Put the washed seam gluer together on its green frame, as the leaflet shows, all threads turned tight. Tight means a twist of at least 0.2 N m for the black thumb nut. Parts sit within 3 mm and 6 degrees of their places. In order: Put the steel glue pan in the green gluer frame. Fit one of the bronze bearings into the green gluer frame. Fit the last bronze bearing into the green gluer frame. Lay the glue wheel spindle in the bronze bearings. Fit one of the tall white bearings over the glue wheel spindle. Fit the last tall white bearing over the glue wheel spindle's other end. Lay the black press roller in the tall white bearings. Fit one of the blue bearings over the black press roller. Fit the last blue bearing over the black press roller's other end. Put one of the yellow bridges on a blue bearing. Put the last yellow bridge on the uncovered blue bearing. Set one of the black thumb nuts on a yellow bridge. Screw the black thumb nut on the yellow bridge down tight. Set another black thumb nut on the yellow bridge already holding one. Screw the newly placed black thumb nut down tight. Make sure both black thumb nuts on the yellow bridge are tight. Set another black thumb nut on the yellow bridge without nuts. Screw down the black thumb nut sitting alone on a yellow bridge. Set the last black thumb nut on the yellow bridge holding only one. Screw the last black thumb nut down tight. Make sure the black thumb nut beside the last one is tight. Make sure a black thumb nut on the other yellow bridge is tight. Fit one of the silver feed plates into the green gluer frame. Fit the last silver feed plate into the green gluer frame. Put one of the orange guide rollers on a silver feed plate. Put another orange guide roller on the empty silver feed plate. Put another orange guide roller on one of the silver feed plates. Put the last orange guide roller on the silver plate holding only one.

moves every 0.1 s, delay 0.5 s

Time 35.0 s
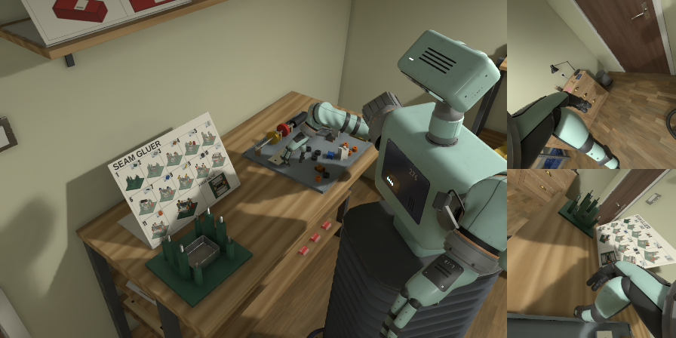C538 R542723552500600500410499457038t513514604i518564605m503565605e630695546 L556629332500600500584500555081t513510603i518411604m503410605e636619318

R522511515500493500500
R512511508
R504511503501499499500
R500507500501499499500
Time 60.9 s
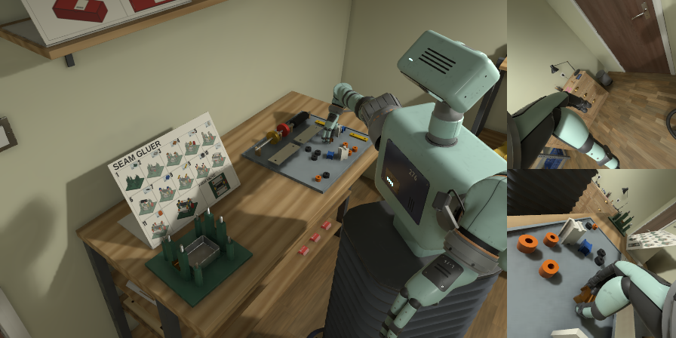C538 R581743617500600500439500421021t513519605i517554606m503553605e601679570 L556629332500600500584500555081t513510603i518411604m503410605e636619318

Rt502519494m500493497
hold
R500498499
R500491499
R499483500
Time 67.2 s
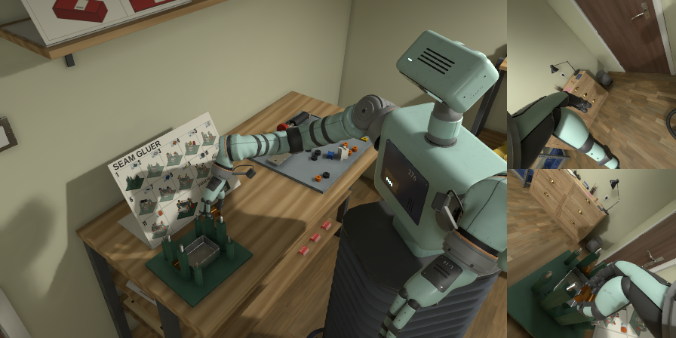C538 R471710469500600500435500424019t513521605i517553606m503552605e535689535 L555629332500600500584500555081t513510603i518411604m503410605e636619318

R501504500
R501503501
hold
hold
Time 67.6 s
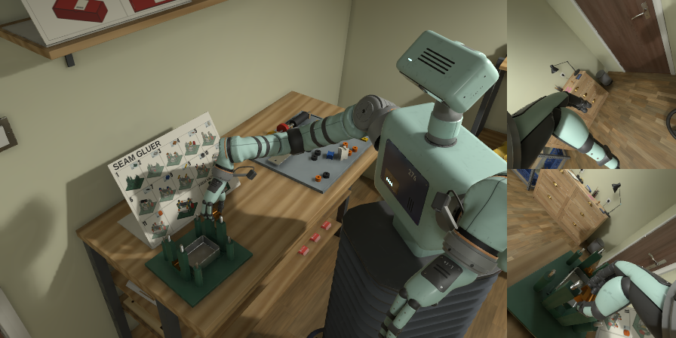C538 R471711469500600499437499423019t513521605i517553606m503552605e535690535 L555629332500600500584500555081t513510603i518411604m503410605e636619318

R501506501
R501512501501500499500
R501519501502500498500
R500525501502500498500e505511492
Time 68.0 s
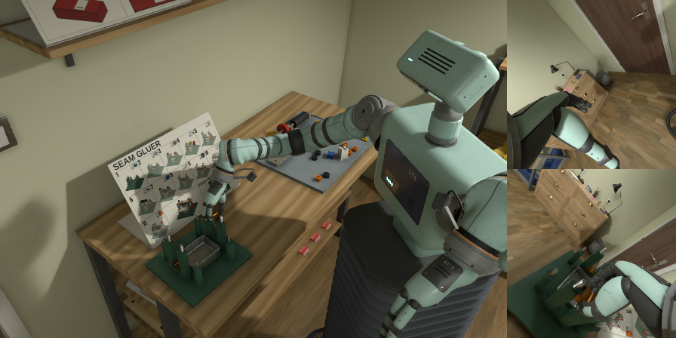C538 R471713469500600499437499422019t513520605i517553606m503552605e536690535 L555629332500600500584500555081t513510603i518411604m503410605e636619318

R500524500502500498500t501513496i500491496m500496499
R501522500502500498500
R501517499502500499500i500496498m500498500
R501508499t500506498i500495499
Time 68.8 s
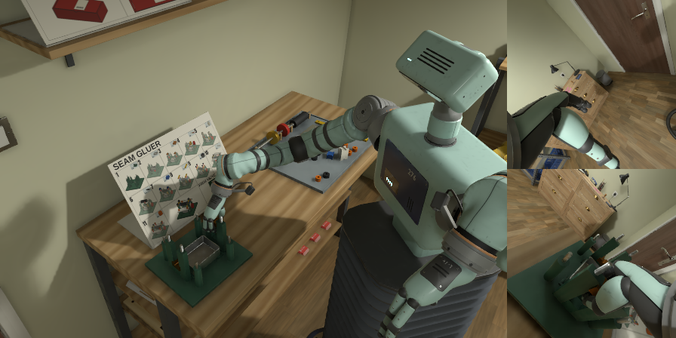C538 R471728469504600504437505422000t514535601i517543602m504544603e539696531 L555629332500600500584500555081t513510603i518411604m503410605e636619318

Rt500493501i501507501m500511502
Rt499482502i501519502m500519502
Rt499480503i501520502
Rt499482502i501518501m500512501
Rt500489501i500507500
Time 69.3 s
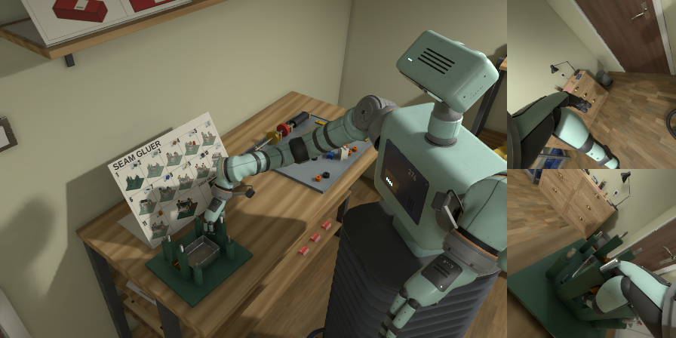C538 R471729469504600504437505423000t514535602i517543603m504543603e539696531 L555629332500600500584500555081t513510603i518411604m503410605e636619318

Rt500497500i500502500
Rt500501500i500499500
Rt500503500
Rt500502500
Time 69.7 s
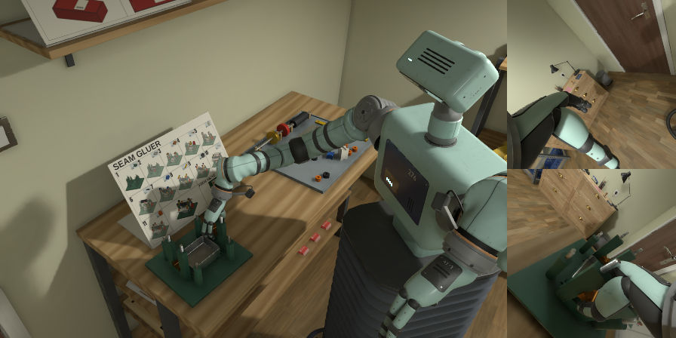C538 R471729469504600504437505422034t513516605i518563606m504561605e539696531 L555629332500600500584500555081t513510603i518411604m503410605e636619318

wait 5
R501491501
R501482501t500503500i500497500m500497500
R501472501t500505499m500498499
R501463501t501514498i499491499m500495499
R501455501t500503500i500497500m500499500
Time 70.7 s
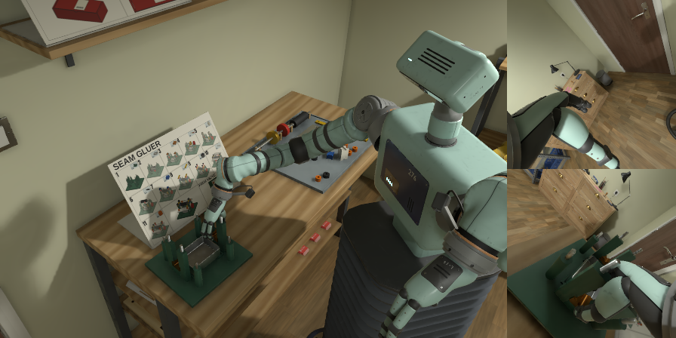C538 R471729469504600504437506422038t513514605i518565605m504564605e539696531 L555629332500600500584500555081t513510603i518411604m503410605e636619318

R502451505t500497501i500501500
R506456517501500500500
R511466531502500500500e504482524
R515480542502499500500t500499500
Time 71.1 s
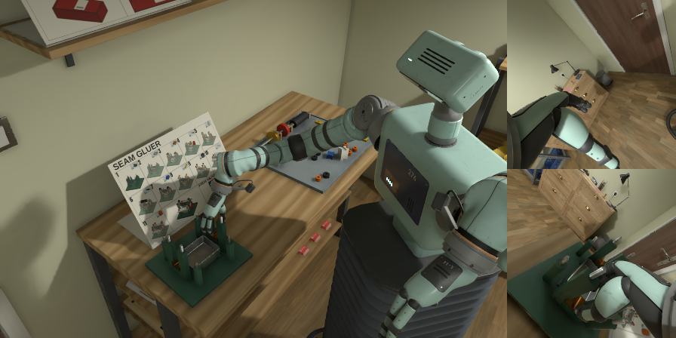C538 R471720469504600504437505423032t513517604i518562605m504562605e535691533 L555629332500600500584500555081t513510603i518411604m503410605e636619318

R517493549502499500500
R518499551503500500500
R518502551503500499500e531494530
R518503550503499499500e533496527
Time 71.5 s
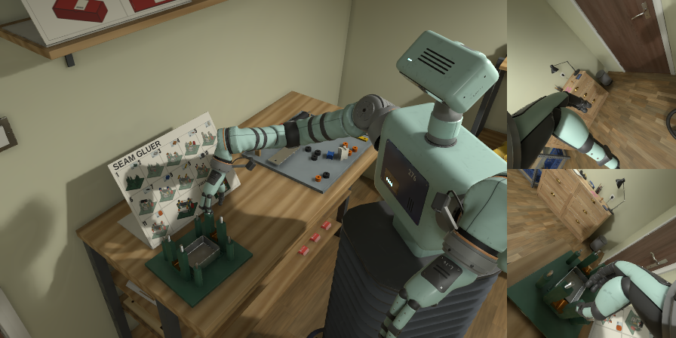C538 R473700474503600505437506423031t513518605i518561605m504561605e533681541 L555629332500600500584500555081t513510603i518411604m503410605e636619318

R518504550503499500500e534495525
R518505550504500500500e535495522
R518506550504500500500e534497518
R518508550503499500500
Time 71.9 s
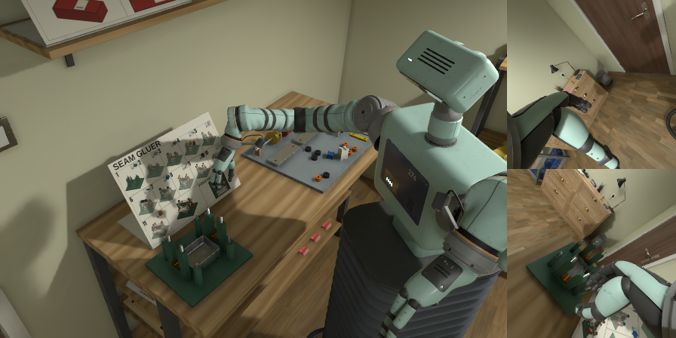C538 R480697495502600509437508423031t513517605i518562605m504561605e545677556 L555629332500600500584500555081t513510603i518411604m503410605e636619318

R518509550503499500500
R517509550504500500500
R517509550504500500500e529503506
R518510550504500500500e527506503
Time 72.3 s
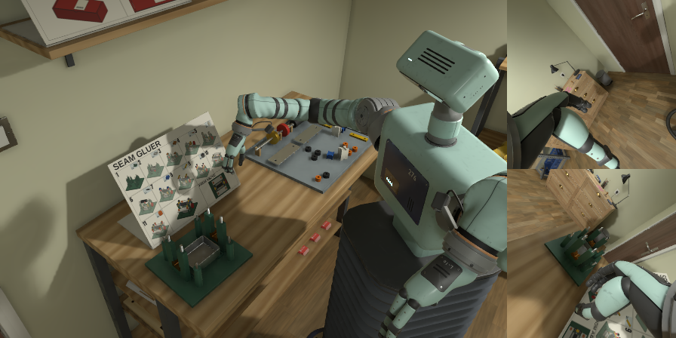C538 R487699517502599513438512422031t513517605i518562605m504561605e561676566 L555629332500600500584500555081t513510603i518411604m503410605e636619318

R518511550504499500500e525505502
R518510551504499500500e522504501
R519511550504500500500e519504500
R518511550504500500500e516503500
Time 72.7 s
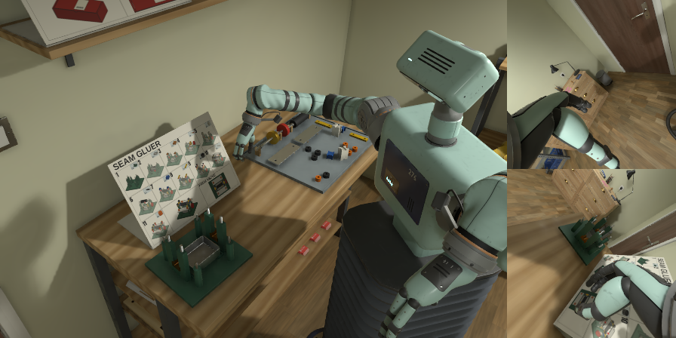C538 R495703539501598517439514422031t513517605i518562605m504561605e575677570 L555629332500600500584500555081t513510603i518411604m503410605e636619318

R518511550504500500500e513503499
R519511550504500500500e510503499
R519511550504499500500e506502499
R518511550504499500500
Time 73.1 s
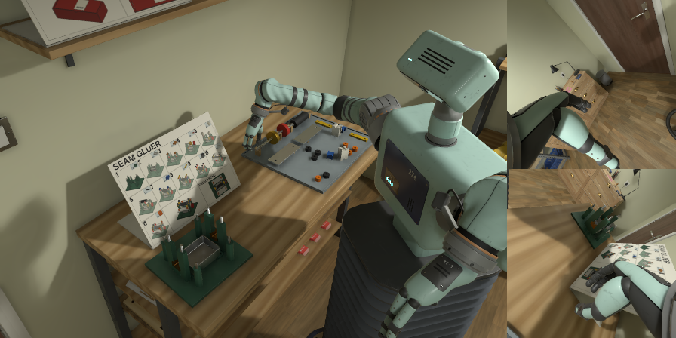C538 R502708561500598522440517422031t513517605i518562605m504561605e584679570 L555629332500600500584500555081t513510603i518411604m503410605e636619318

R518511549504500500500
R518510546504500500500
R516509543504500500500
R513510535
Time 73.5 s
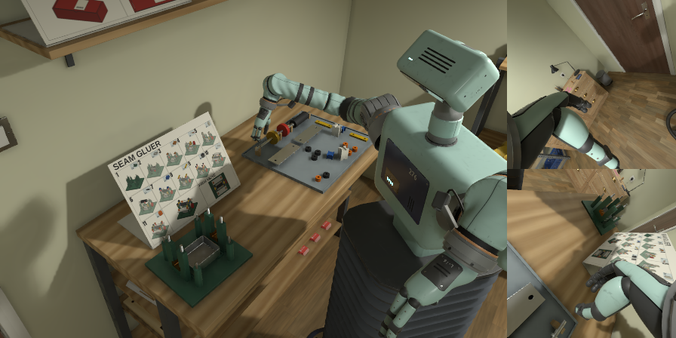C538 R509713583500597526440521422031t513517605i518562605m504561605e589680570 L555629332500600500584500555081t513510603i518411604m503410605e636619318

R511511526503500499500
R507512515
R504511506501500500500
R502506501
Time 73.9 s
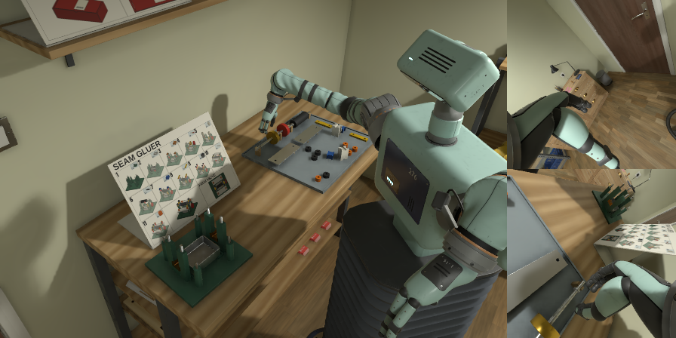C538 R516717603499595530441523423031t513517605i518562605m504561605e587679571 L555629332500600500584500555081t513510603i518411604m503410605e636618318

hold
hold
R501499500
hold
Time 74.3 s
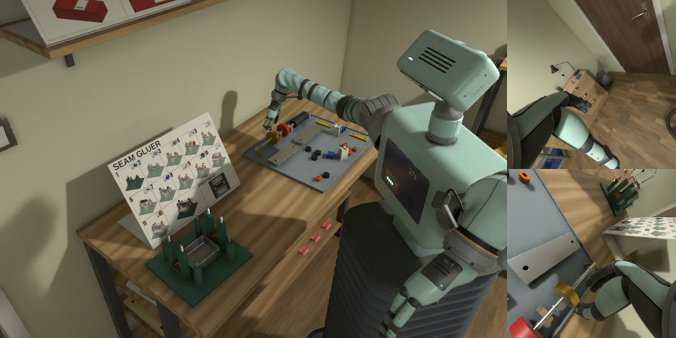C538 R520722613499595532441525423031t513517605i518562605m504561605e584679570 L555629333500600500584500555081t513510603i518411604m503410605e636618318

hold
hold
hold
hold
R500498498
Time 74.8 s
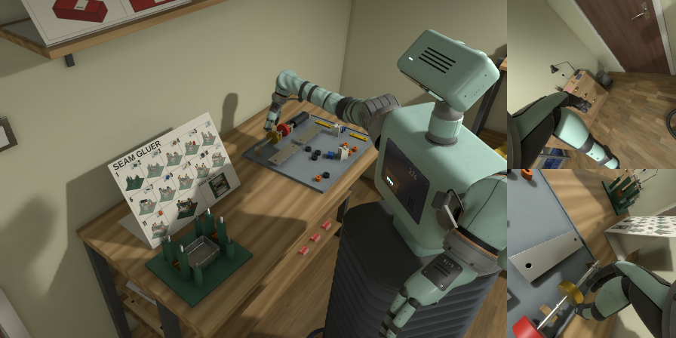C538 R520724613499595532441526423031t513517605i518562605m504561605e584679570 L555629332500600500584500555081t513510603i518411604m503410605e636618318

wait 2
R501498500
hold
R501501500
R503507501500501500500
R503511501
R502514501
R501514500
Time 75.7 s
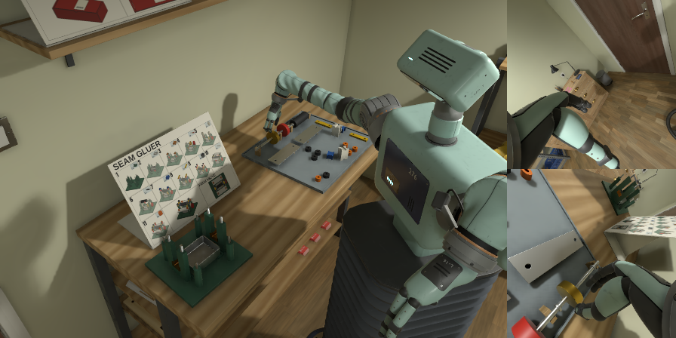C538 R520724613499595532441526423031t513517605i518562605m504561605e585679570 L555629332500600500584500555081t513510603i518411604m503410605e636618318

R501511499
R500506499501500500500
hold
hold
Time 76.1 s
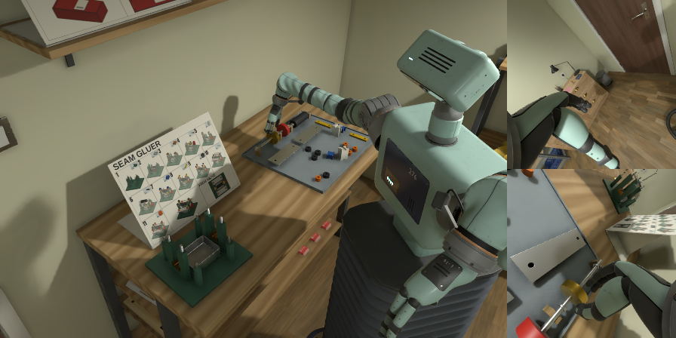C538 R521728614499595532441526424031t513517605i518562605m504561605e584681569 L555629332500600500584500555081t513510603i518411604m503410605e636618318

hold
Rt500506500i500496500m500495500
hold
Rt500506500i500496500m500495500
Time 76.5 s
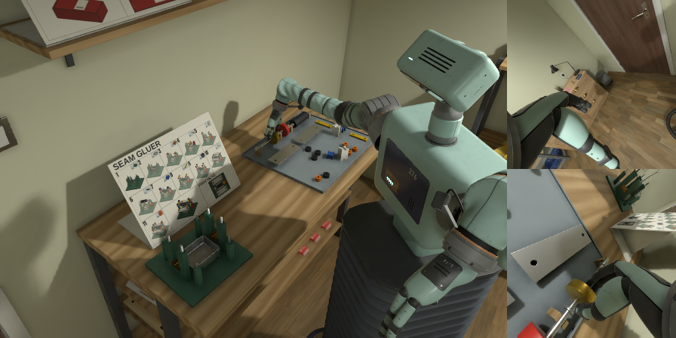C538 R521732614499594533441526424031t513517605i518561605m504561605e583683568 L556629332500600500584500555081t513510603i518411604m503410605e636618318

Rt500505500i500496500m500495500
Rt500505500i500496500m500495500
R500499500t500505500i500496500m500495500
Rt500501500i500496501m500495500
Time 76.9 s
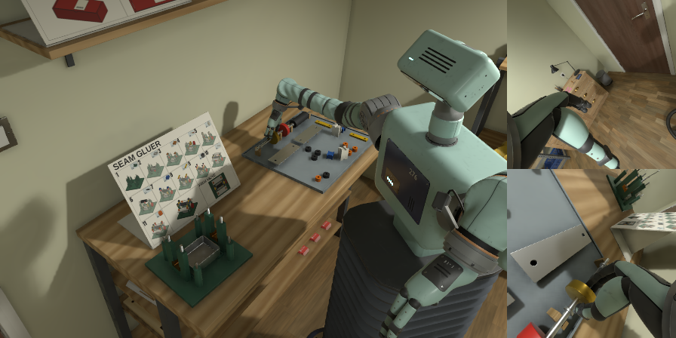C538 R521732614499594533441526424026t513520605i518559605m504559605e583683568 L556629332500600500584500555081t513510603i518411604m503410605e636618318

Rt500506498i500498499m500498499
Rt501517494i500492497m500496498
Rt503528488i499486494m500493496
Rt503530486i499484493m500491495
